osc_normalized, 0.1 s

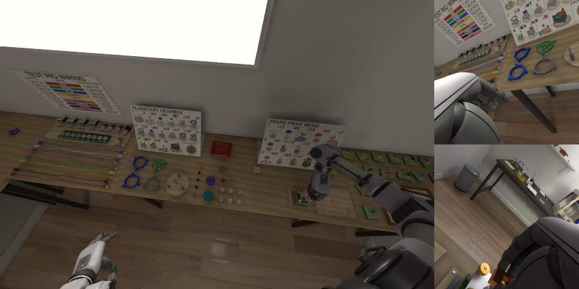R 182 -540 139, -4 15 -99, -85 52 11, 15, tips 15 32 124, 22 63 125, 5 62 125, -12 43 56, -28 40 50. L 369 319 220, 0 0 -100, -100 0 0, 96, tips 15 12 123, 26 -105 124, 5 -106 125, -16 -106 122, -40 -102 103. Base. Head -28 58. Camera 221 -32 910, 47 -25 -85, -47 -88 0

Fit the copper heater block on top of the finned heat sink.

[0.000, 0.009, 0.002, -0.107, -0.018, 0.001, 0.99, 0.000, 0.000, 0.000, 0.000, 0.000, 0.000, 0.000, 0.000, 0.000, 0.000, 0.000, 0.000, 0.000, 0.000, 0.000, 0.000, 0.000, 0.000, 0.000, 0.000, 0.000, -1.00, 0.000, 0.000, 0.000, 0.000, 0.000, 0.000, 0.000, 0.000, 0.000, 0.000, 0.000, 0.000, 0.000, 0.000, 0.000, 0.000, 0.000, 0.000, 0.000, 0.000]
